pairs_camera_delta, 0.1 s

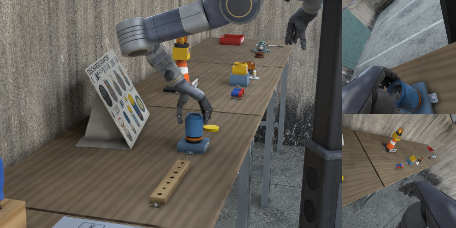R 435 -244 1985, -2 96 27, -25 -27 93, 96, tips 15 -12 123, 21 106 124, 4 106 125, -13 107 122, -28 104 102. L 72 20 1881, -1 96 27, -100 0 -7, 67, tips 15 -6 124, 21 -88 125, 4 -88 125, -12 -88 122, -27 -90 109. Base. Camera 1494, 1 -96 -27

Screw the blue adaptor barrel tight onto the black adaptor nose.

R: position x=+0 y=+0 z=+0 | L: position x=+1 y=+0 z=-1 rotation rx=+0.5 ry=-23.6 rz=-6.6 thumb thumb_x=+0 thumb_y=+0 thumb_z=+0 index index_x=+0 index_y=+0 index_z=+0 middle middle_x=+0 middle_y=+0 middle_z=+0 ring ring_x=+0 ring_y=+0 ring_z=+0 little little_x=+0 little_y=+0 little_z=+0 | base forward=+0 left=+0 turn_left=+0.0
